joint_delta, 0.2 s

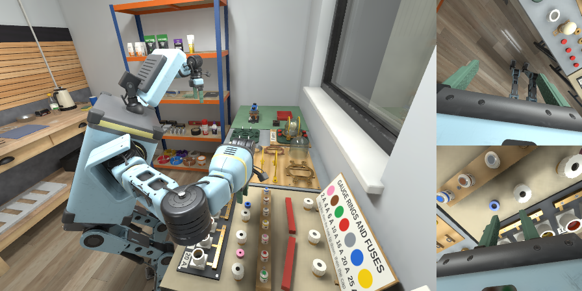R joints 135 72 -103 117 -84 90 -83, 435 -364 931, -1 0 -100, -79 -61 1, 38. L joints 160 47 -102 93 -61 106 -133, 479 282 1157, 0 0 -100, 0 -100 0, 110. Torso joints 377. Base. Camera 164 -874 1461, 30 83 -47, 93 -37 -6

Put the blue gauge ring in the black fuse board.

R481451488454490468500500 L501500500500501500500500 B500500500
